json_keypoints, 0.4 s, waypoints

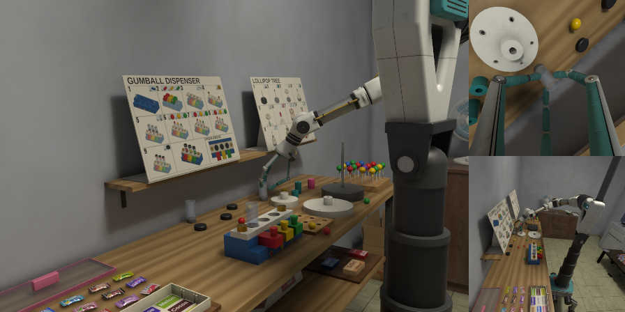R 714 -316 867, 46 26 -85, 74 42 53, 33, tips 0 -21 198, 21 10 199, -22 10 198. Base. Camera -308 808 1235, 72 -68 -16, -69 -72 -4
{"arm": {"points": [658.4, -346.5, 968.6, 694.1, -326.7, 852.7, 733.1, -304.8, 880.4], "thumb": [0.0, -20.7, 198.0], "index": [21.0, 9.8, 198.7], "middle": [-22.2, 9.8, 198.5]}, "base": [0.0, 0.0, 0.000]}

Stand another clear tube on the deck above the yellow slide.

{"arm": {"points": [583.2, -261.1, 1015.3, 608.9, -225.4, 902.1, 631.6, -201.8, 921.1], "thumb": [0.0, -20.9, 198.0], "index": [14.2, 7.9, 197.7], "middle": [-15.2, 9.0, 197.6]}, "base": [0.1, -0.1, 0.000]}
